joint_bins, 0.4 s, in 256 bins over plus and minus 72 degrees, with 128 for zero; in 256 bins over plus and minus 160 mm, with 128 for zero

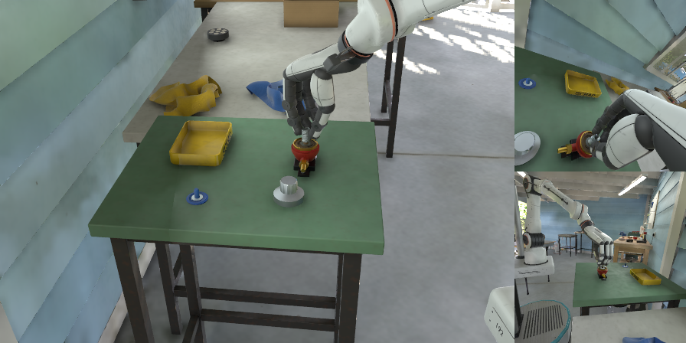R joints 57 3 115 0 26 -16, 409 -471 943, 3 -4 -100, 61 -79 5, 9, tips 20 49 176, 30 82 178, 6 76 178, -18 74 172, -39 77 155. Torso joints 416. Camera 602 472 1458, -8 -84 -54, -99 12 -4

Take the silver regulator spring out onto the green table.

122 130 121 121 133 134 0 128 128 128 128 128 128 128 128 128 128 128 128 128 128 128 128
